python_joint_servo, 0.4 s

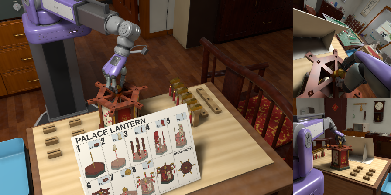R joints -24 93 164 -36 -87 83, 713 177 1035, 1 1 -100, 52 -85 0, 23, tips 15 27 121, 24 65 122, 6 65 123, -8 28 66, -17 31 57. Torso joints 703. Base. Camera 1679 -77 1803, -72 28 -64, 37 93 -1
arm.servo_j([-0.416, 1.621, 0.164, -0.635, -1.519, 1.443])
arm.gripper.move(0.023)
arm.move_thumb(0.015, 0.027, 0.121)
arm.move_index(0.024, 0.065, 0.122)
arm.move_middle(0.006, 0.065, 0.123)
arm.move_ring(-0.008, 0.028, 0.066)
arm.move_little(-0.017, 0.031, 0.057)
torso.move(0.703)
base.move(0.000, 0.000, 0.000)

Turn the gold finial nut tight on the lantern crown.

arm.servo_j([-0.406, 1.616, 0.249, -0.566, -1.960, 2.058])
arm.gripper.move(0.008)
arm.move_thumb(0.017, 0.038, 0.118)
arm.move_index(0.022, 0.062, 0.122)
arm.move_middle(0.006, 0.059, 0.121)
arm.move_ring(-0.008, 0.028, 0.064)
arm.move_little(-0.016, 0.030, 0.058)
